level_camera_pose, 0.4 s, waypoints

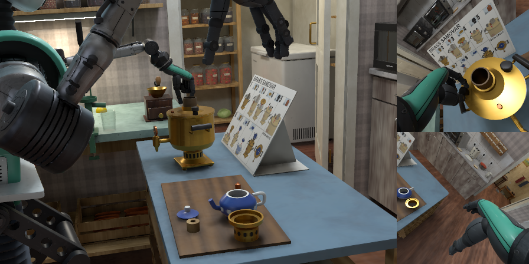R 64 79 751, 0 100 0, 91 -1 42, 96, tips 15 -12 123, 21 106 124, 4 106 125, -13 107 122, -28 104 102. L -68 327 1656, -1 100 0, -95 0 -31, 0, tips 3 -37 125, 26 -60 125, 7 -44 70, -10 -42 62, -21 -41 56. Base. Camera 546, -1 26 97, 100 5 0
R516520438500600500591499542096t500500500i500500500m500500500r500500500l500500500 L483582664499600500405500469000t500500500i500500500m500500500r500500500l500500500 B500500500

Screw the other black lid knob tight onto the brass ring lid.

L483582664499600500405500470009t500506500i500493500
